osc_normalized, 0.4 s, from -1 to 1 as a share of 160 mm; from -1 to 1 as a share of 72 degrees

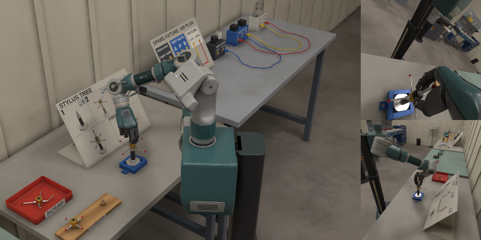R 332 -459 140, -2 0 -100, -42 91 1, 17, tips 15 32 123, 23 64 125, 6 64 124, -10 42 56, -22 41 51. Base. Camera 72 1217 1314, 3 -84 -54, -100 -4 1

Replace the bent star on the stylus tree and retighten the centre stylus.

[0.001, 0.018, -0.005, -0.005, 0.002, -0.591, 0.96, 0.000, 0.000, 0.000, 0.000, 0.000, 0.000, 0.000, 0.000, 0.000, -0.002, 0.008, -0.004, -0.002, 0.006, 0.001, 0.000, 0.000, 0.000]
